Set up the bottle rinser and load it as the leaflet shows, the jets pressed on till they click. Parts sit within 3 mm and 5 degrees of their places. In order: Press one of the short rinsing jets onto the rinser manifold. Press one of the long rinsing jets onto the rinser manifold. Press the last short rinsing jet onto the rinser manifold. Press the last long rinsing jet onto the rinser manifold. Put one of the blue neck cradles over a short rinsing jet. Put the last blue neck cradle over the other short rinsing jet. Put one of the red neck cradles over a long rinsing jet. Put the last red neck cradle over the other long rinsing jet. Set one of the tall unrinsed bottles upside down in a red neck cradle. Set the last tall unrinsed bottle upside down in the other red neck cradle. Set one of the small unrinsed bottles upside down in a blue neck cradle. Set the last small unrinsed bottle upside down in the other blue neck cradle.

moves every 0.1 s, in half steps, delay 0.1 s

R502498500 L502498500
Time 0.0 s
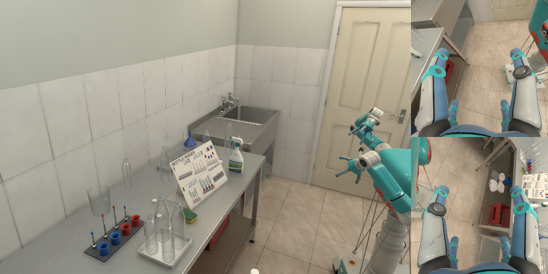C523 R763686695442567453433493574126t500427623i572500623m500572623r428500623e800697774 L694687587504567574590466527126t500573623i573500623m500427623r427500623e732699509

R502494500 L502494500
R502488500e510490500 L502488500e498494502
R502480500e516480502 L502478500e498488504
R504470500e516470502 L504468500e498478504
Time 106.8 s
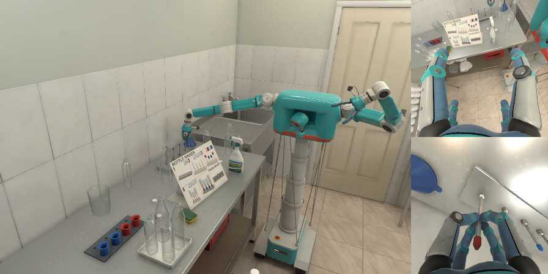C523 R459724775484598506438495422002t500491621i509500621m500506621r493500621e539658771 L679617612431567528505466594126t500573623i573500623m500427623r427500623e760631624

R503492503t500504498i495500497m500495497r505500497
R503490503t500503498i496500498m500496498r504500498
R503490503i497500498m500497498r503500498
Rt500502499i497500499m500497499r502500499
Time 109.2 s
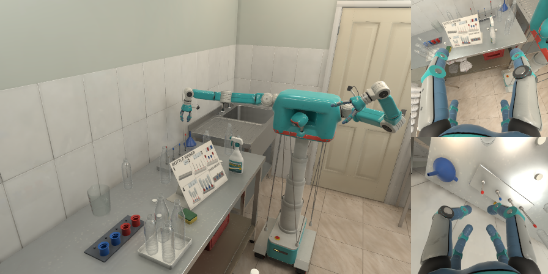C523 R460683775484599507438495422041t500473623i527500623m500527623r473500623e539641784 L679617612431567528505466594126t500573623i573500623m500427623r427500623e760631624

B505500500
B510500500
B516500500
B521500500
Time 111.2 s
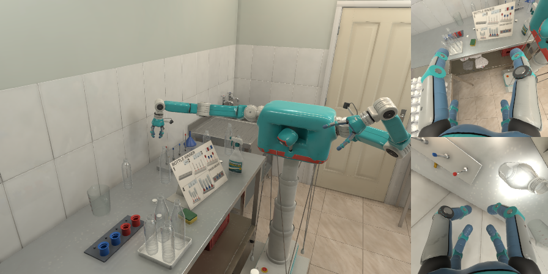C523 R416683689484599506439495421041t500473623i527500623m500527623r473500623e497641702 L637617529431567527504466594126t500573623i573500623m500427623r427500623e720631545

B576500498
B576500498
B574500499
B574500499
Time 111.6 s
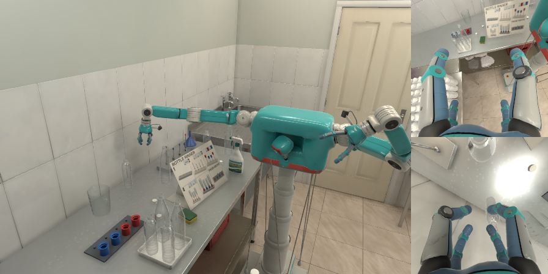C523 R404683664484599506439495421041t500473623i527500623m500527623r473500623e483641673 L624617504431567527504466594126t500573623i573500623m500427623r427500623e705631516

B572500499
B571500499
B569500500
B566500500
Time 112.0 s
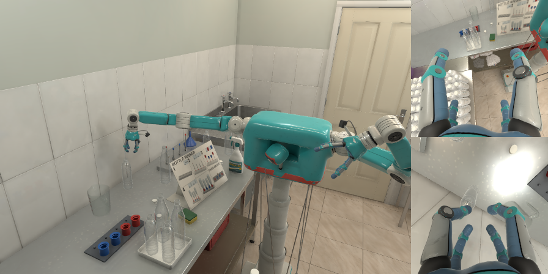C523 R388683633484599506439495421041t500473623i527500623m500527623r473500623e468641645 L608617472431567527504466594126t500573623i573500623m500427623r427500623e691631488

B564500500
B559500500
B556500500
B553500501
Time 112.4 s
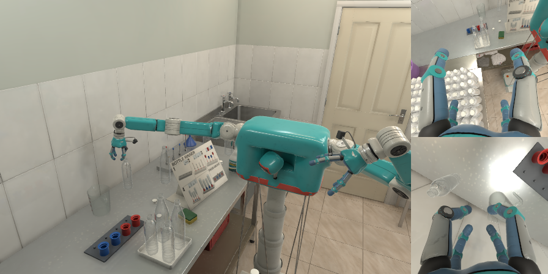C523 R376683609484599506439495421041t500473623i527500623m500527623r473500623e456641621 L596617448431567527504465594126t500573623i573500623m500427623r427500623e679631464

B548500501
B543500501
B539500501
B535500501
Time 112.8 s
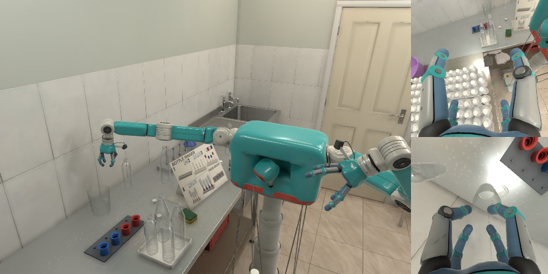C523 R367683591484599506439495421041t500473623i527500623m500527623r473500623e447641602 L587617431431567527504465594126t500573623i573500623m500427623r427500623e670631445

B529500501
B524500501
B518500501
B512500501
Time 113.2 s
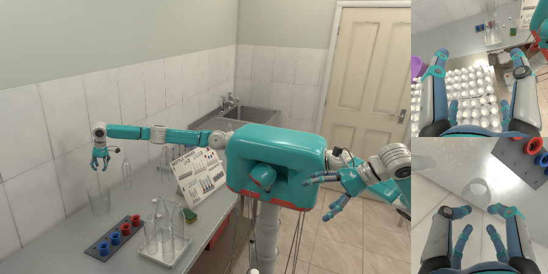C523 R361683580484599507439495421041t500473623i527500623m500527623r473500623e441641591 L582617420431567527504465594126t500573623i573500623m500427623r427500623e664631434

B507500501
hold
hold
hold
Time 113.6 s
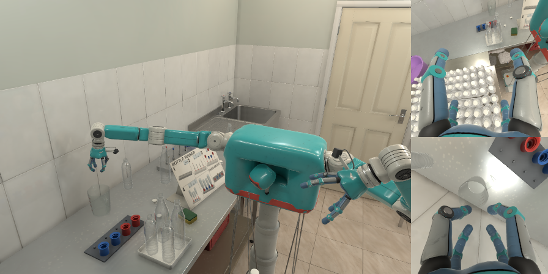C523 R360683578484599506439495421041t500473623i527500623m500527623r473500623e439641588 L581617418431567527504466594126t500573623i573500623m500427623r427500623e662631430

R503496497500492500500t500492500i508500500m500508500r492500500 B500500500
R506494487502484501500t500484500i516500500m500516500r484500500
R512498473504476500500t500480500i521500500m500521500r479500500
R521506457504470500500
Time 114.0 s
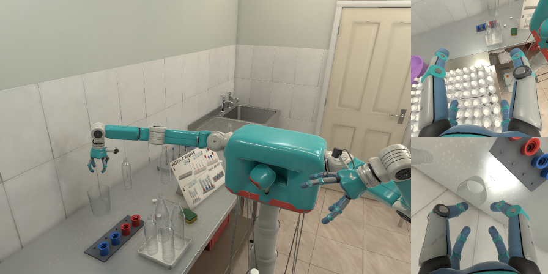C523 R361683577484598506443496418056t500465623i534500623m500534623r466500623e440641588 L581617418431567527504466594126t500573623i573500623m500427623r427500623e662631430

R526514446503466499500t500492500
R527518438504464500500
R528522431504464500500
R531526430504464500500
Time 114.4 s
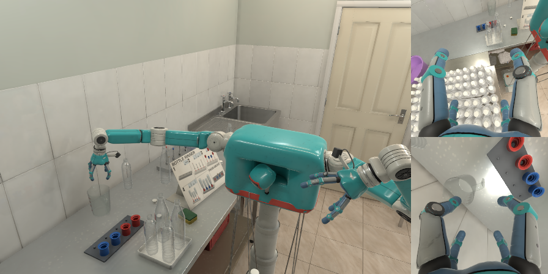C523 R366687564483598506468500405085t500450623i549500623m500549623r451500623e440644591 L581617418431567527504466594126t500573623i573500623m500427623r427500623e662631430

R531530430504464500500
R531532429504464502500
R530534426504464502500
R531536429504464500500
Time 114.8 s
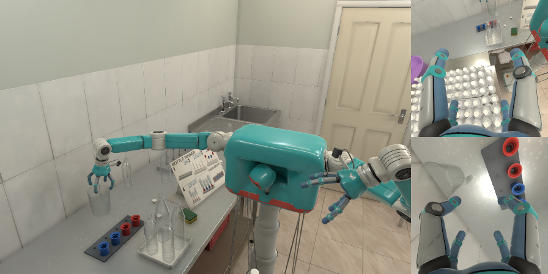C523 R372693550481598505491503400086t500450623i550500623m500549623r450500623e440649589 L581617418431567527504466594126t500573623i573500623m500427623r427500623e662631430

R532540427504464500500
R530542428504464500500
R530546428504464502500
R531550429504464502500
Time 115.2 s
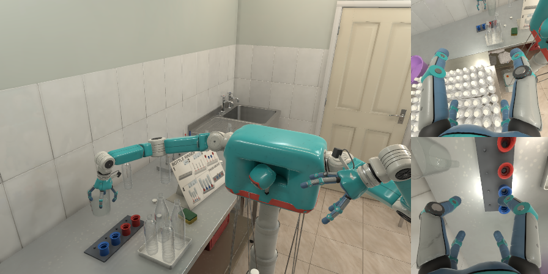C523 R379702534481598503517507402086t500450623i550500623m500549623r450500623e440655583 L581617418431567527504466594126t500573623i573500623m500427623r427500623e662631430

R531556430504466500500
R530560432506464501500
R528568436505464502500
R527576440504466502500
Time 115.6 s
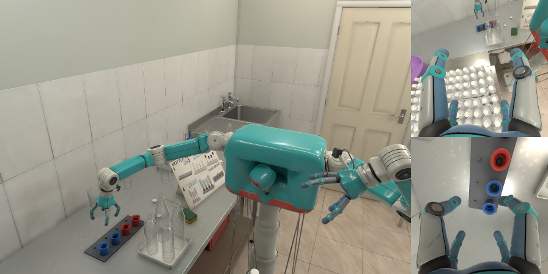C523 R385716517479598502546512412086t500450623i550500623m500549623r450500623e441663574 L581617418431567527504466594126t500573623i573500623m500427623r427500623e662631430

R522582451504468502500
R516580463504472502500
R511568481504480502500
R506548492502488501500
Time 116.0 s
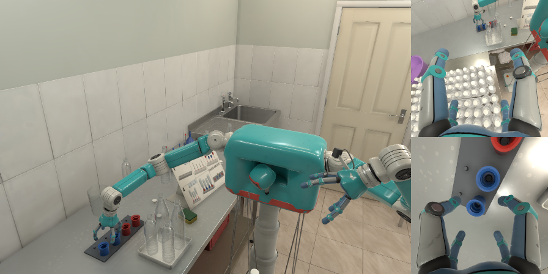C523 R389732508478598501562514423086t500450623i550500623m500549623r450500623e444671565 L581617418431567527504466594126t500573623i573500623m500427623r427500623e662631430

R503524499
hold
R499498502
hold
